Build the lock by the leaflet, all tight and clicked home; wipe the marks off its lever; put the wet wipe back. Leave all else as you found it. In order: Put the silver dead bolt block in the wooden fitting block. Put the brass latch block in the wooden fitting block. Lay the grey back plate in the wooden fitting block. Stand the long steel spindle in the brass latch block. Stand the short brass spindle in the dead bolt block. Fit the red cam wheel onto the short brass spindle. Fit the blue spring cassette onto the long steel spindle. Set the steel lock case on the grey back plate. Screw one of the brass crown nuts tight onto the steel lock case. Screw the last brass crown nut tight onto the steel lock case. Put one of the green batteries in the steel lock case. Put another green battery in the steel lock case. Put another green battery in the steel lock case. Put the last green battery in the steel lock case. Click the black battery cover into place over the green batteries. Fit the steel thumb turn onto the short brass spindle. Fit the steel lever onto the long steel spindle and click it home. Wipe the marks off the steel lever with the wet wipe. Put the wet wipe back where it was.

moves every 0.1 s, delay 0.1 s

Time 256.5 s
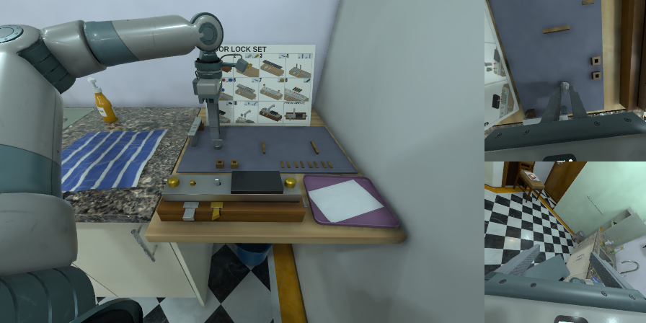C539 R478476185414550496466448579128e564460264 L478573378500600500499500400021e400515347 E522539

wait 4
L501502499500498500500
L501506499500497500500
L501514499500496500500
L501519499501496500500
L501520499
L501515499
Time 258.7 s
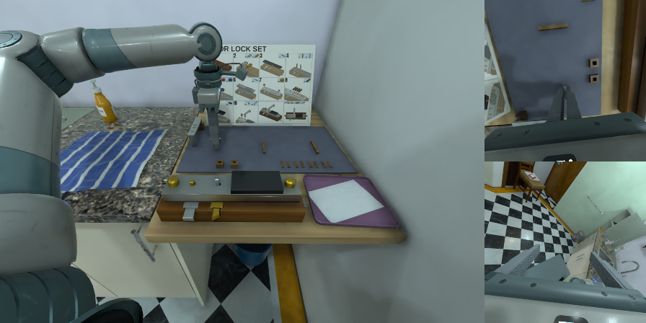C539 R478476185414550496466448579128e564460264 L478574371500600501504501400007e397514344 E522539

L493463425499502501500e485478481
L492476422499502501500e486483483
L492489422e487486484
L492495424499502500500e489487485
L493498432498502500500e492488487
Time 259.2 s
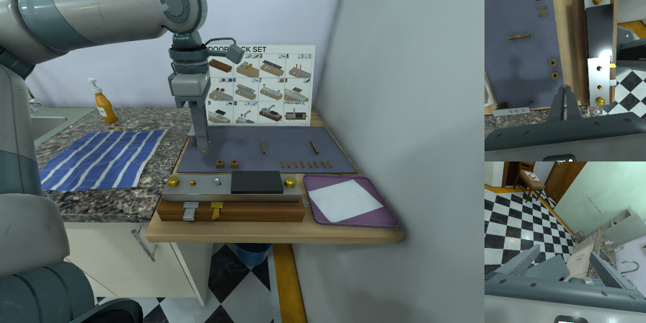C539 R478476185414550496466448579128e564460264 L474562337500600502501502400007e391506337 E522539

L494499444
L496500462
L498501478
L500501490
L501501496
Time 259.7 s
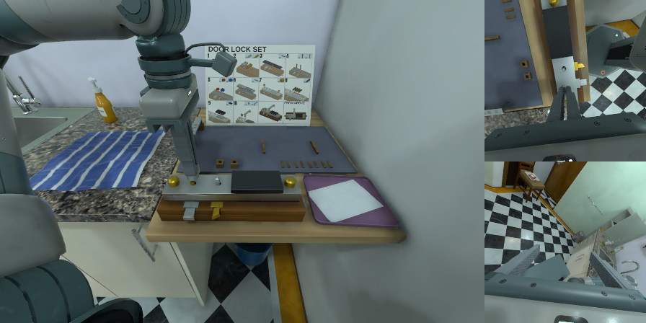C539 R478476185414550496466448579128e564460264 L473562322500600500499500400007e390503334 E522539

L501501498
hold
hold
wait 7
L499500499501501500500
L498501499
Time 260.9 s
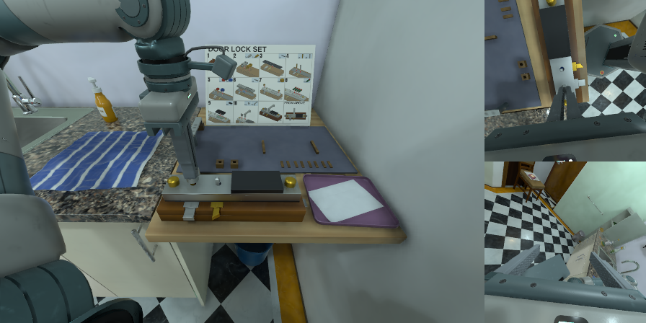C539 R478476185414550496466448579128e564460264 L473563322500600500500500400007e390503334 E522539

L498503499
L499505499
L500506499
L500507499
L501506499
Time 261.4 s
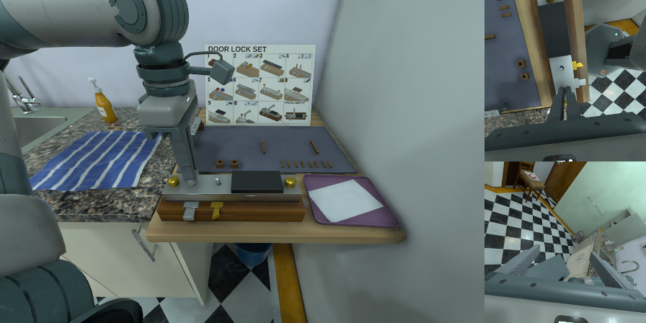C539 R478476185414551496466448579128e564460264 L472565322500600500499500400007e389504335 E522539

L501506499
L500506499
L500508499
L500510499
L499512499
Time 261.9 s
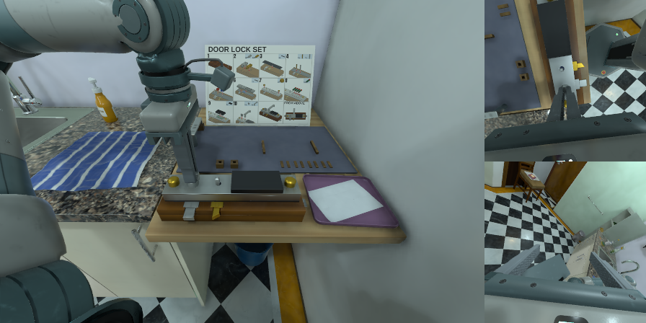C539 R478476185414550496466448579128e564460265 L472567323500600501499501400007e389505335 E522539

hold
hold
hold
hold
L500507499
L500503498
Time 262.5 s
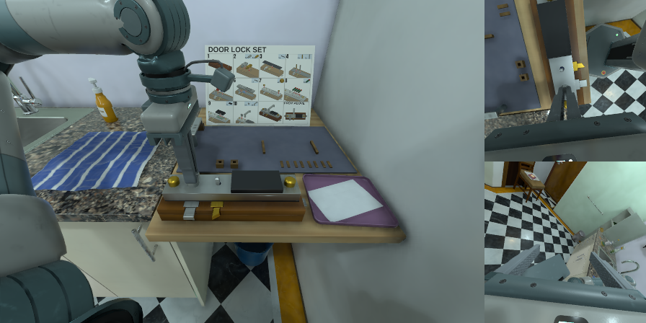C539 R478476185414550496466448579128e564460265 L472567323500600501499501400007e389506336 E522539

L500500499
L500499498500501500510
L500499498500501500508
L501497498
L501493499
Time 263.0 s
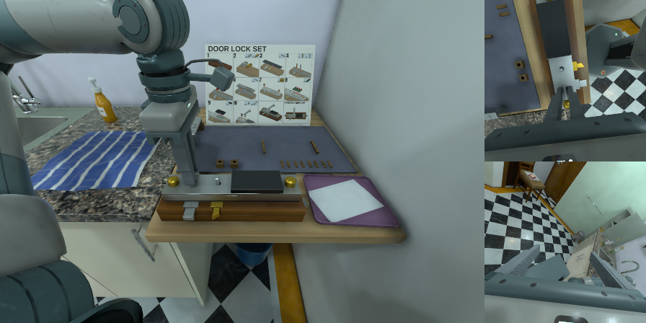C539 R478476185414551496466448579128e564460264 L472567322500600500498500400015e389506335 E522539

L501489499e501492496
L501483499
L500481499500499501500
L499484503500496500500
L498491510500491500500
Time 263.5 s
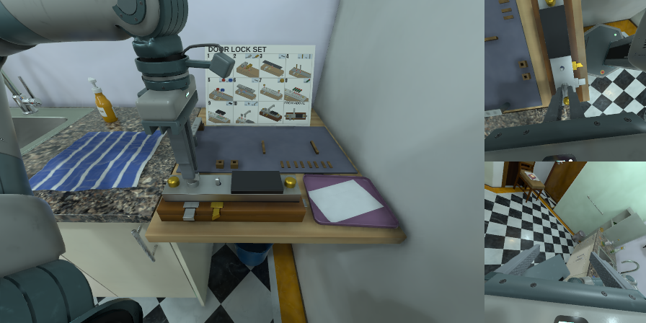C539 R478476185414550496466448579128e564460264 L472560323500600500500500400015e389503334 E522539

L495496524500481500500
L492499537501472500521
L489499548501463500500
L487499554501459500500e491508498
L487499557500456500500e494506498
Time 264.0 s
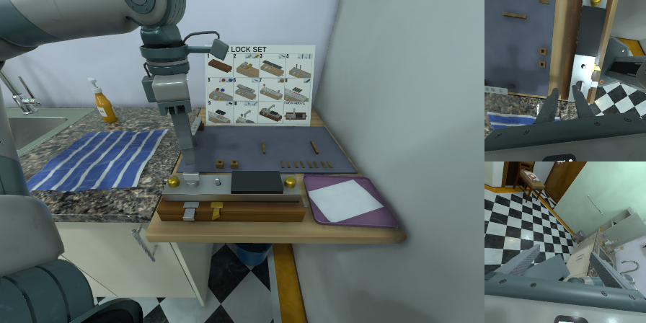C539 R478476185414551496466448579128e564460264 L468560340500600500544500410036e385506333 E522539

L487499558501455500500e497504500
L487499558501455501500e500504502
L486499559501455501500e503502504
L486500559501455500500e505501504
L487502558501456500500e507500506
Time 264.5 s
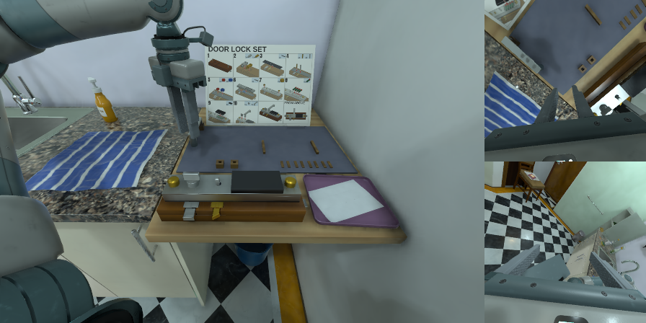C539 R478476185414550496466448579128e564460264 L462560365500600499590500455036e385507334 E522539

L488508554502459500500e508502507
L489515548501463501500e508504509
L492521535502473500500
L495522522501482500500
L498516510
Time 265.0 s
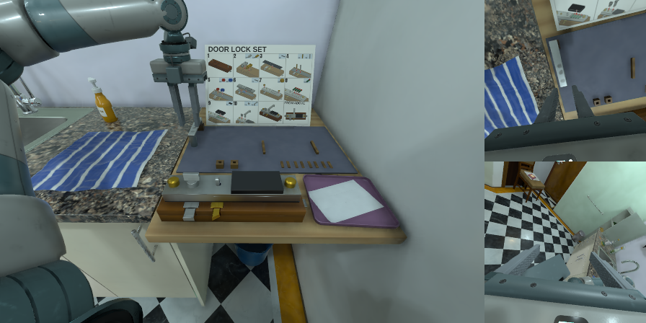C539 R478476185414550496466448579128e564460264 L459567381500600500600500495036e388510336 E522539

L500508504
L501502500
hold
hold
hold
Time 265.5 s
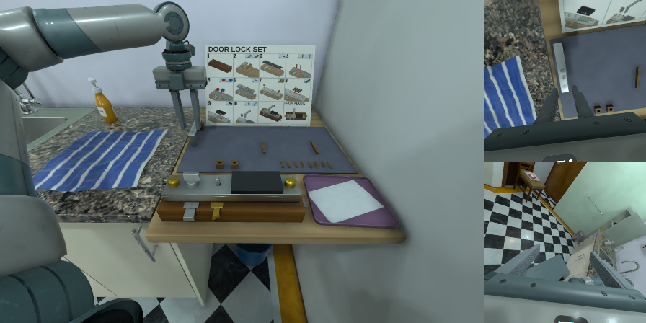C539 R478476185414550496466448579128e564460264 L459569382500600500600500498036e388511337 E522539

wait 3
L501498498
hold
hold
L501502499500499500500
L500506499
L500513499500498501500
L500517499
L501515499
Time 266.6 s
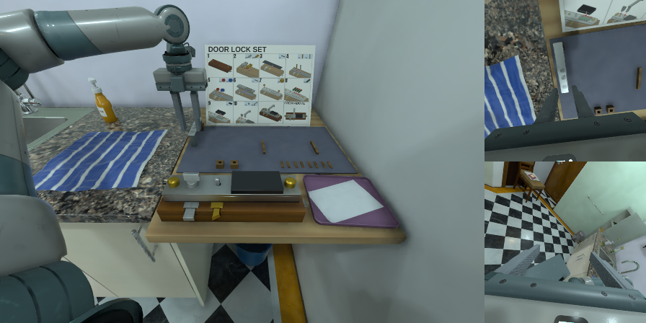C539 R478476185414551496466448579128e564460264 L459573382499600500600501500036e387512338 E522539

L500510499
L500504499
L500501498501500500474
hold
hold
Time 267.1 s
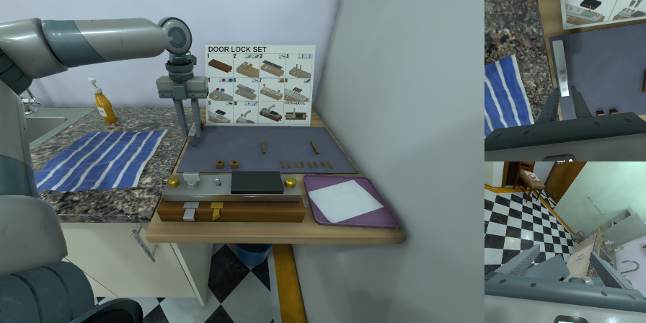C539 R478476185414551496466448579128e564460264 L458576382499600500600501500022e387513338 E522539

L501499499
hold
L501496499
L501490499
L502476497e503489496
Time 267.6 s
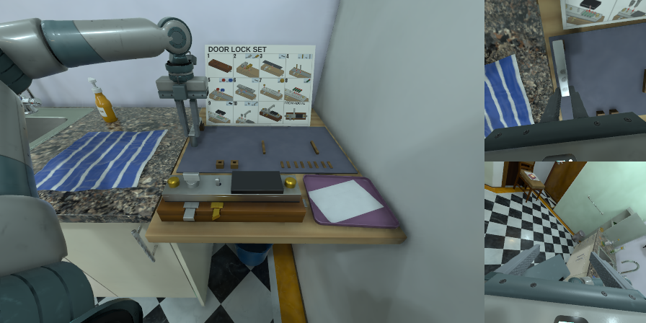C539 R478476185414551496466448579128e564460264 L459575382499600500600501500022e387513338 E522539

L504462492e505483494
L509452480e506478492
L516449466500501500500e506475490
L523458451e506475489
L528471439500502500500e506476489
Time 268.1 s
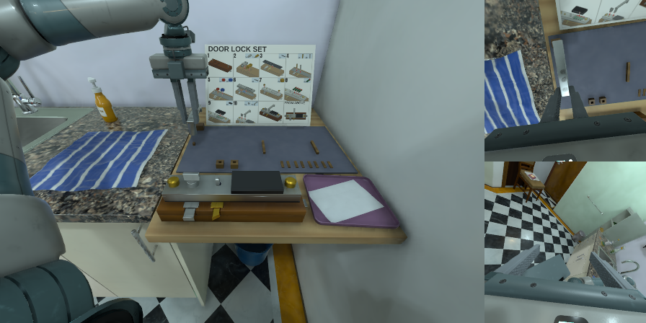C539 R478476185414550496466448579128e564460264 L463558373500600501600500500022e389504334 E522539

L531484432e507479491
L532493429499502500500e509480492
L532498428e513479494
L533500428499502499500e517477494
L532500429e521474493
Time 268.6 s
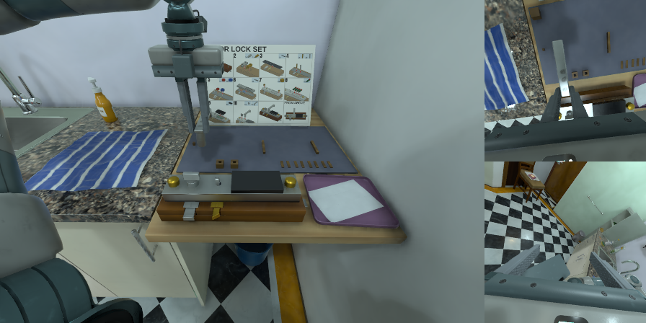C539 R478476185414551496466448579128e564460264 L477554342499600501600501497022e393494331 E522539

L531500432499502499500
L526500443
L520500457499501500500
L512501474
L506501486
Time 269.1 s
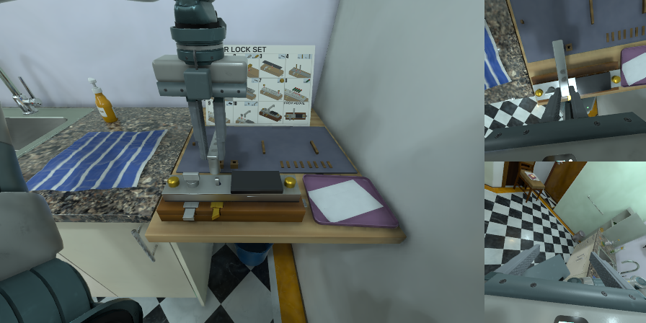C539 R478476185414550496466448579128e564460264 L486554323499600501600501495022e402485328 E522539

L503501494
L501501498
hold
hold
hold
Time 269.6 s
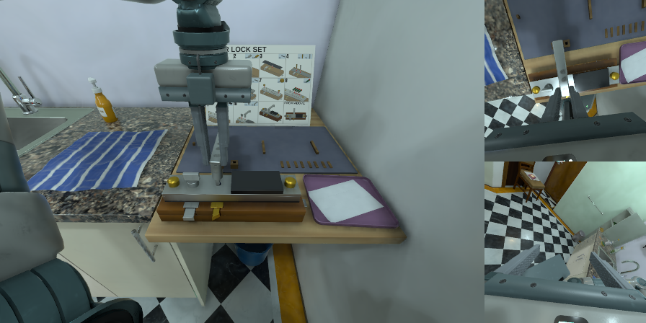C539 R478476185414550496466448579128e564460264 L486555323500600500600500495022e402485328 E522539

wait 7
L500499498
L500500498500501500500
L499502498
L500504498
L500505498
L500506499
L500506499
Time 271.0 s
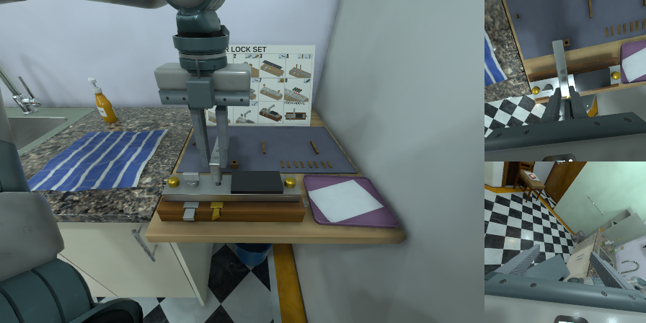C539 R478476185414550496466448579128e564460264 L486557322500600500600500495022e402486329 E522539

L501506499
L501505498
L501505498
L500506499
L500506499
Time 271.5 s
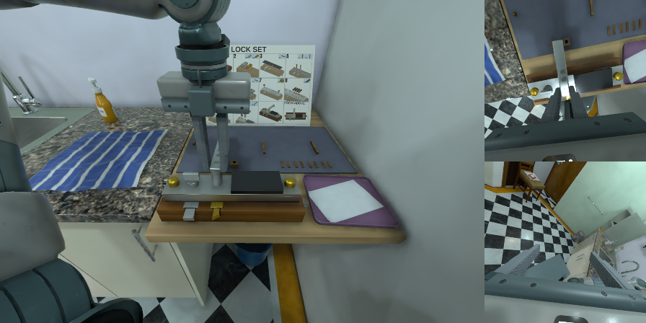C539 R478476185414550496466448579128e564460264 L486560322500600500600500495022e402487330 E522539

L500506499500500500500
L500508499
L500510499
L500512499
L500513499
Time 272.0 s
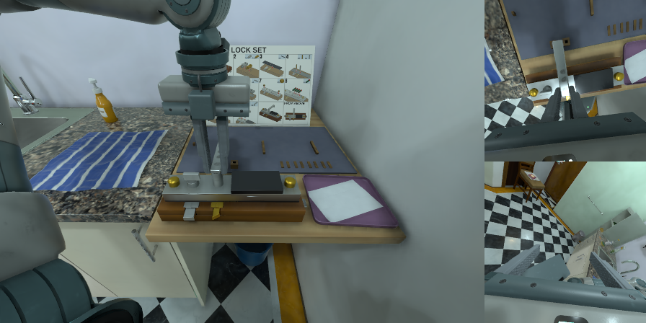C539 R478476185414550496466448579128e564460265 L486560323500600501600500495022e402488331 E522539

L500514499
hold
hold
hold
hold
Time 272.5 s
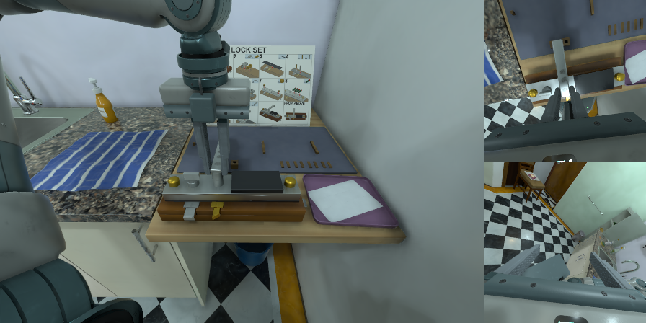C539 R478476185414550496466448579128e564460265 L486561323500600501600500495022e402488331 E522539

L499511499
L499513499
L499516499
L499517499
L500515499
L500513498
L500515498
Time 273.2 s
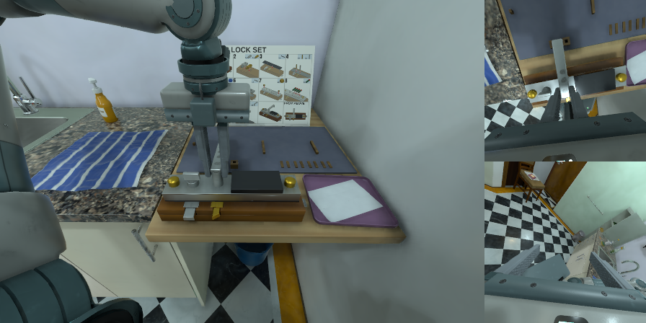C539 R478476185414550496466448579128e564460265 L486563323500600501600500495022e402489332 E522539

L499516499
L500516499
L499514499
L499516499
L499516499
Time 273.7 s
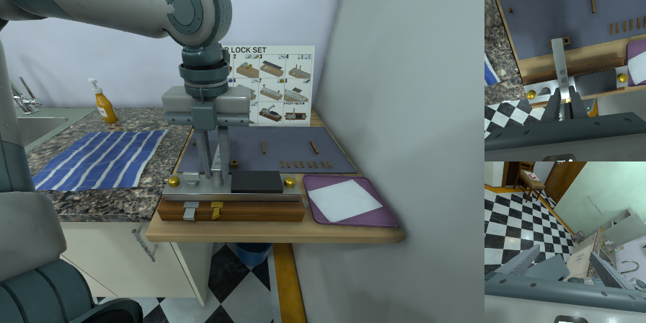C539 R478476185414550496466448579128e564460265 L486565323500600501600500495023e402489333 E522539

L500515499
L500515499
L499516499
hold
hold
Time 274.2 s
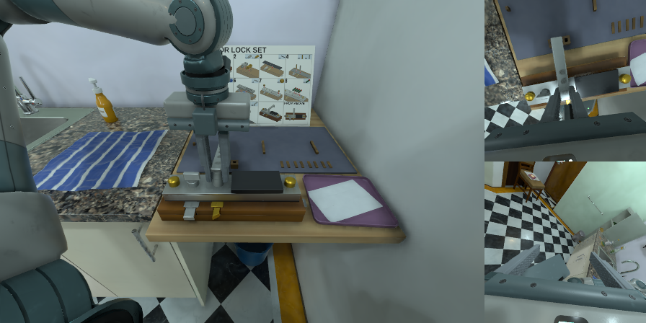C539 R478476185414550496466448579128e564460265 L486567323500600501600500494023e403490333 E522539

L500501499500500500500
L499502498
L499501498
L499501498499500500510
L499501498499500501508
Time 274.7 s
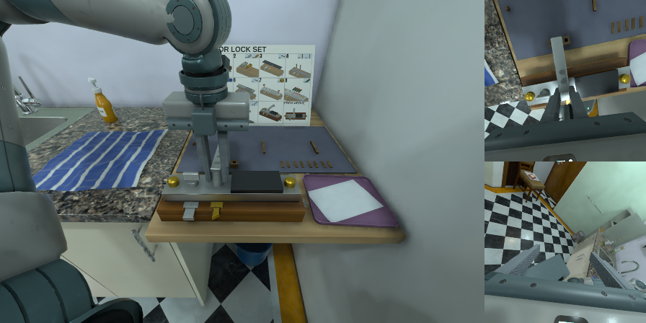C539 R478476185414550496466448579128e564460264 L486567322500600500600500494032e402490333 E522539

hold
hold
hold
L501497499
L501495499
L501488499
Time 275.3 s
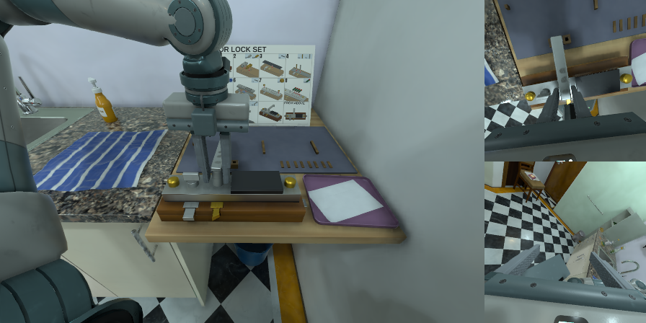C539 R478476185414550496466448579128e564460264 L486567322500600500600500494030e403490333 E522539

L501482499
L501477498
L500476498
L500480499
L500486499
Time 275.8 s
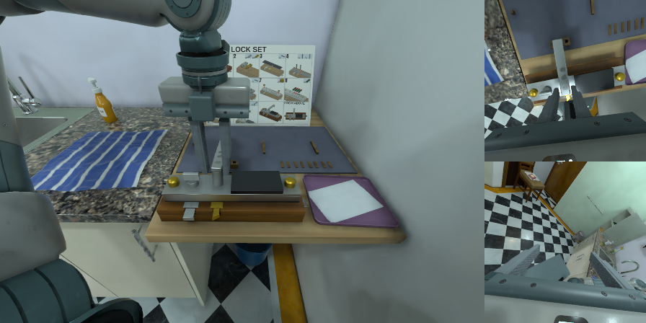C539 R478476185414550496466448579128e564460264 L486558322500600500600500494030e402488331 E522539

L500492499
L500496498
hold
hold
L500500498500500500470
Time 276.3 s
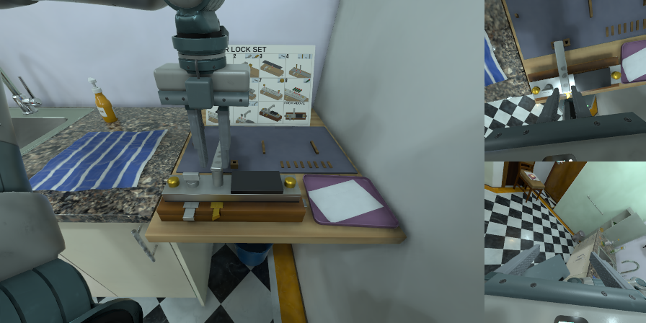C539 R478476185414550496466448579128e564460264 L486556322500600500600500494030e402487330 E522539

hold
hold
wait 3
L501501499
L501503499
L500504499
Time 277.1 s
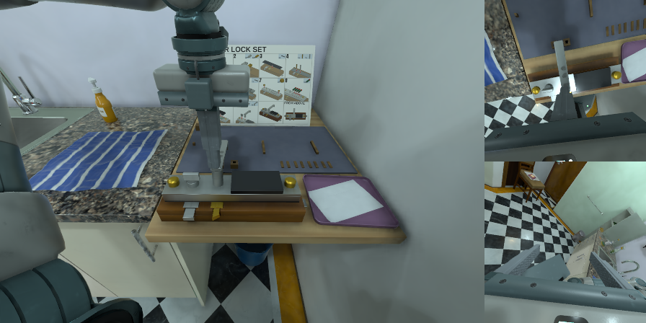C539 R478476185414550496466448579128e564460264 L485557322500600500600500494000e402488330 E522539

L500504499
hold
hold
hold
L501503500
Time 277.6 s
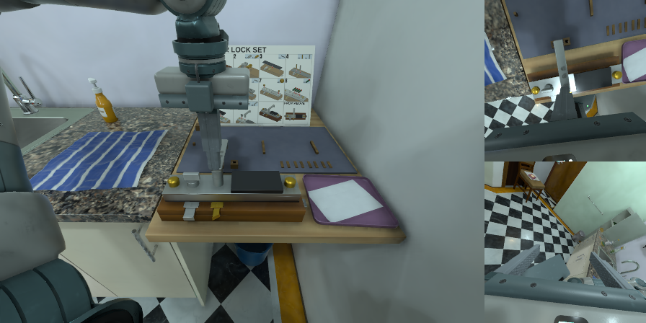C539 R478476185414550496466448579128e564460265 L485557322500600499600500494000e402488331 E522539

L501505500
L500508499
L500510500
L500513500
L500515502
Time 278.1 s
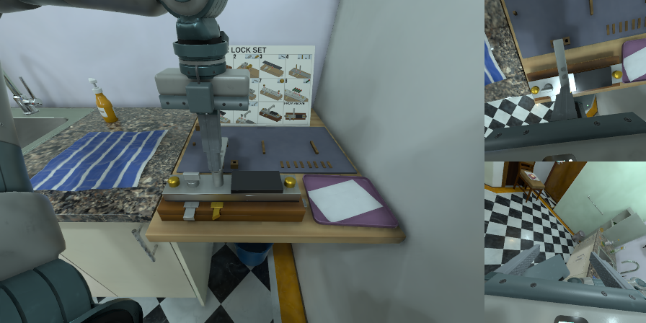C539 R478476185414550496466448579128e564460265 L485558322500600499600500494000e402488332 E522539

L500517502
L500518502
hold
L500518502
hold
